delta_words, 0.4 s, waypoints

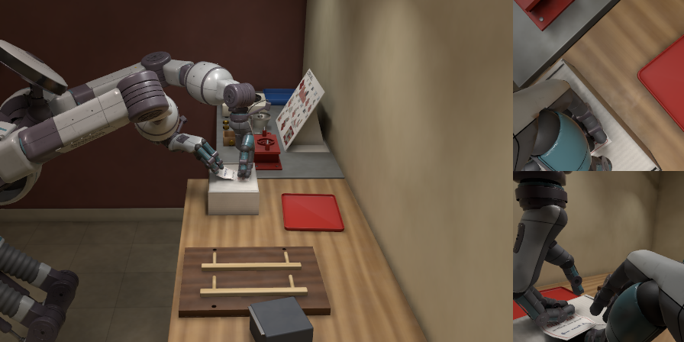R -119 745 1753, 68 73 -10, 40 -49 -77, 20, tips 21 36 153, 30 76 155, 5 76 154. L -21 747 1735, -5 69 -72, -10 -72 -68, 19, tips 22 -38 153, 30 -78 155, 6 -76 154. Base. Camera 866, 1 40 92, 100 -3 0

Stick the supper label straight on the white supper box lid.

R left 20 near 2 tipaway 0 close 4t500503500i500500500m500500500 L right 1 down 5 away 1 tipaway 0 open 7t500500500i500500500m499487503 B500500500
